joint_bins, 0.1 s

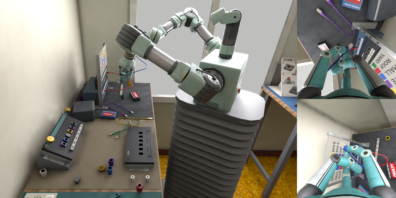R joints 127 21 -121 107 75 -82 -53, 655 -106 338, 88 -10 -46, -46 3 -89, 15, tips 0 27 100, 8 5 147, -9 5 147. L joints 120 17 -119 97 120 -76 -19, 567 74 201, 32 3 -95, 40 90 16, 15, tips 0 -28 100, 9 -5 147, -8 -4 146. Torso joints 373. Base. Camera -113 997 697, 41 -77 -48, -87 -49 5

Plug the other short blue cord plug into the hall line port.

120 133 129 121 120 146 110 33 128 128 128 128 128 128 128 128 128 128 121 126 121 129 123 120 32 128 128 128 128 128 128 128 128 128 129 128 128 128
